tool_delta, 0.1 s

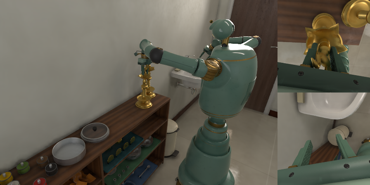R 640 545 1826, -38 86 33, 86 46 -22, 56. L 56 536 1387, 0 100 -1, 74 1 67, 31. Base. Camera 1621, 1 45 89, 100 -2 0

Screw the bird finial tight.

R500500500 L500500499500500546483 B500500500
